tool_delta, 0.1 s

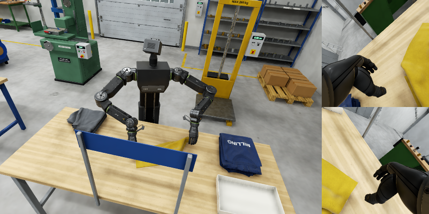R -116 999 849, -1 100 7, 14 7 -99, 49, tips 12 8 104, 17 71 105, 4 70 105, -11 71 102, -23 73 92. L 282 962 942, 2 99 14, 11 -14 98, 50, tips 13 -8 105, 18 -71 106, 3 -70 105, -10 -71 102, -23 -73 92. Base. Camera 1155, 4 58 81, 100 -7 0

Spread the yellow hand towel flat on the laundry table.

R512506516499500498498t500501500i500499500m500499500r500499500l500499500 L500500500500500500501t500500500i500500500m500500500r500500500l500501500 B500500500
